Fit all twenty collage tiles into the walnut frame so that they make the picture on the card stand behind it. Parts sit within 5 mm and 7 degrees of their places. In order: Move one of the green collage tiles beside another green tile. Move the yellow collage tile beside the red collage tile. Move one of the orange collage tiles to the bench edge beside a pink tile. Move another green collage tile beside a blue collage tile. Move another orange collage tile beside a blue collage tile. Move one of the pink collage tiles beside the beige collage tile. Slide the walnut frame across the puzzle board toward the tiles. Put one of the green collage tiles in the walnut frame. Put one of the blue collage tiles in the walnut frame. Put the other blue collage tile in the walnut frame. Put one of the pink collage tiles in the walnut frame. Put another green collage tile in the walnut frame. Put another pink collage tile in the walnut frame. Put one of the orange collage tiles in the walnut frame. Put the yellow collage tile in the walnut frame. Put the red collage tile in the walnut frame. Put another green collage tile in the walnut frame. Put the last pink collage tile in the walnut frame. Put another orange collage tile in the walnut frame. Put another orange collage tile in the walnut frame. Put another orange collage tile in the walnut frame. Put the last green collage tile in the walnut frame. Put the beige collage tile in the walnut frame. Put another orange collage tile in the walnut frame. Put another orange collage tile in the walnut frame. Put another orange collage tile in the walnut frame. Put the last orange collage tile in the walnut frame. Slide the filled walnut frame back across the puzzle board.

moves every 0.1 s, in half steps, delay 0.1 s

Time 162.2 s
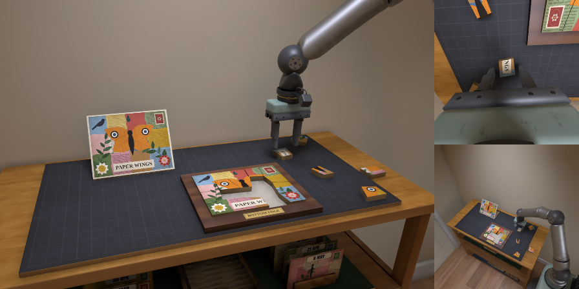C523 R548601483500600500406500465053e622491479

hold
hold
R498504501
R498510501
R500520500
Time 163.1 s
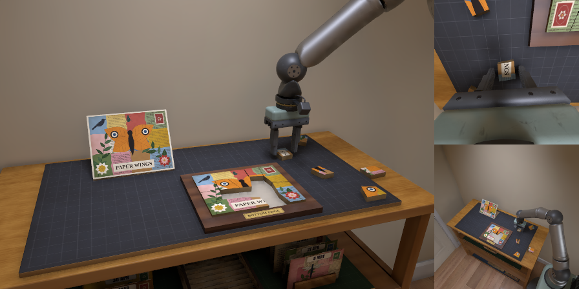C523 R548606483500600500406500466053e620493479

hold
hold
R500500500500500500483
hold
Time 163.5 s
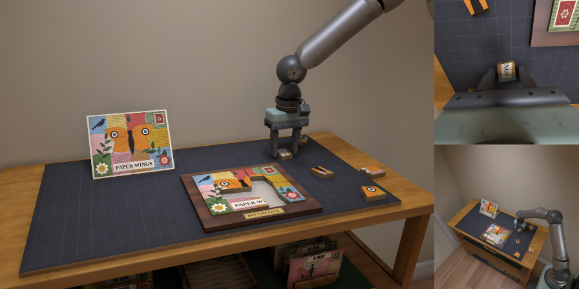C523 R548607483500600500406500466042e620493479

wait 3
R500500500500500500497
hold
hold
R500494500
R499484498
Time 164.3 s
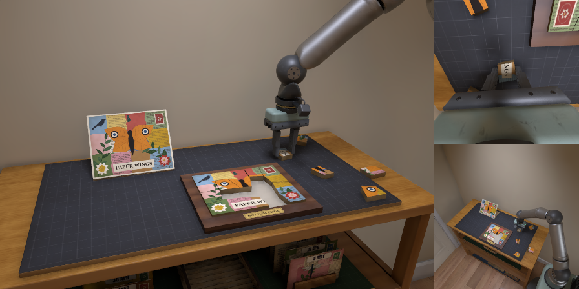C523 R548606483500600500406500466039e620493479

R499470494500504500500
R496460486500510500500
R488464462500528500500
R481476436500546500500
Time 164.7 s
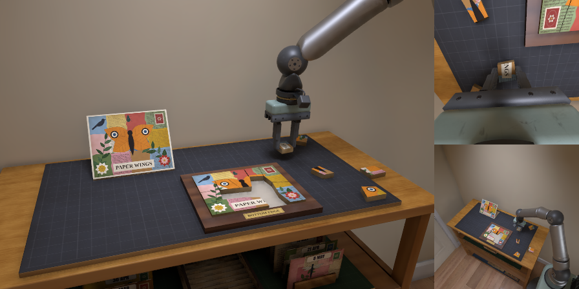C523 R546599479499600500403499476039e622490476

R475490413502562499500
R471498399502572499500
R469502394500576500500
R469500394500578500500
